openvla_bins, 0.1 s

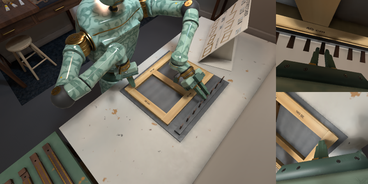R -26 -41 810, 33 65 68, -94 26 20, 0. L 322 14 723, 64 77 6, 71 -61 36, 19. Base. Camera 688, -7 -56 -82

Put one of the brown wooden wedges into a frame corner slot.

128 128 128 128 128 128 0 128 128 128 128 128 128 0 128 128 128
